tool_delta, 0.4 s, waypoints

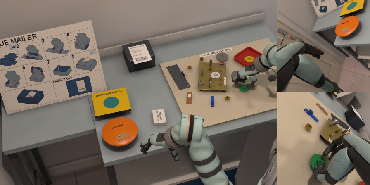R 326 1197 1171, 0 100 0, -96 0 27, 11, tips 14 23 90, 15 56 91, 5 37 62. L -16 1028 739, 0 100 0, 92 0 -40, 81, tips 13 10 103, 18 -89 104, 3 -89 105. Base. Camera 1222, -6 71 70, 100 8 0

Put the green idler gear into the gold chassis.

R499500509501500500499i500500500m500500500 L500500500 B500500500
